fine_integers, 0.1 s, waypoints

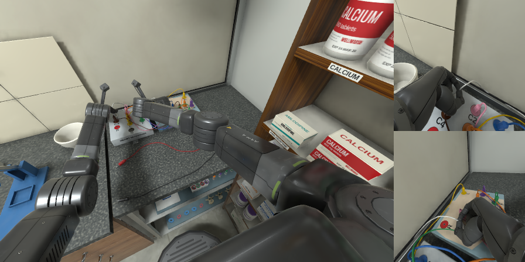R 726 -80 75, 68 12 -72, 18 -98 0, 0, tips 18 41 106, 20 50 106, 7 45 63, -10 43 56, -22 42 51. L 771 144 75, 54 -43 -72, -62 -78 -1, 0, tips 18 -41 105, 20 -49 106, 7 -45 63, -10 -43 56, -22 -42 51. Base. Camera 64 -29 571, 62 -25 -74, -37 -93 0
72633,-7954,7451,-28426,-2581,-11463,0,1836,4127,10554,1967,4961,10644,676,4480,6273,-1032,4304,5588,-2212,4175,5080,77077,14438,7466,25584,-8955,10318,0,1784,-4069,10535,1971,-4934,10640,683,-4506,6268,-1048,-4326,5567,-2186,-4181,5052,0,0,0

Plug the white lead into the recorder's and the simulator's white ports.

72773,-7926,7368,-28512,-2518,-11273,8,1774,3679,10457,1862,5719,10596,677,4378,6937,-1030,4089,6157,-2114,4015,5589,77073,14523,7384,25573,-8927,10335,68,1830,-3665,10491,1868,-5734,10595,683,-4304,6933,-1046,-4164,6134,-2090,-4022,5560,49,13,4
